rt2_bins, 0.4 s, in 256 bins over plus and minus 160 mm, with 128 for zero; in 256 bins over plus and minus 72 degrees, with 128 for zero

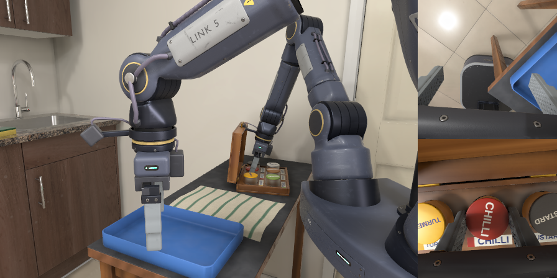R 173 -574 49, 26 -9 -96, -33 -94 0, 51. L 510 64 182, 0 0 -100, 0 -100 0, 110. Base. Camera 481 501 411, -12 -97 -21, -99 12 1

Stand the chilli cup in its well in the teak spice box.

0 128 128 127 128 128 128 97 128 128 128 128 128 128 0 128 128 128
